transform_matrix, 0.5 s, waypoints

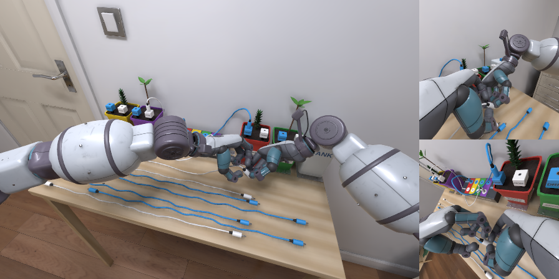R 731 -56 109, -72 55 -43, 67 38 -63, 0, tips 24 44 132, 27 70 135, 9 55 79. L 737 -40 127, -9 -57 -82, -92 36 -16, 12, tips 24 -35 133, 26 -82 135, 8 -54 93. Base. Camera 334 -27 578, 74 18 -65, 25 -97 2
right matrix: 0.183 0.673 -0.717 0.731 0.743 0.383 0.549 -0.056 0.644 -0.633 -0.429 0.109; gripper: 0.000; thumb: 0.024 0.044 0.132; index: 0.027 0.070 0.135; middle: 0.009 0.055 0.079
left matrix: -0.386 -0.918 -0.085 0.737 -0.735 0.362 -0.573 -0.040 0.557 -0.159 -0.815 0.127; gripper: 0.012; thumb: 0.024 -0.035 0.133; index: 0.026 -0.082 0.135; middle: 0.008 -0.054 0.093
base: 0.000 0.000 0.000

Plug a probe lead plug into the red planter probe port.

right matrix: 0.182 0.674 -0.716 0.731 0.743 0.382 0.549 -0.056 0.644 -0.632 -0.431 0.109; thumb: 0.026 0.059 0.125; index: 0.031 0.054 0.126
left matrix: -0.364 -0.931 0.038 0.737 -0.773 0.278 -0.570 -0.051 0.520 -0.237 -0.821 0.116; gripper: 0.004; thumb: 0.024 -0.040 0.133; index: 0.027 -0.074 0.136; middle: 0.008 -0.054 0.092
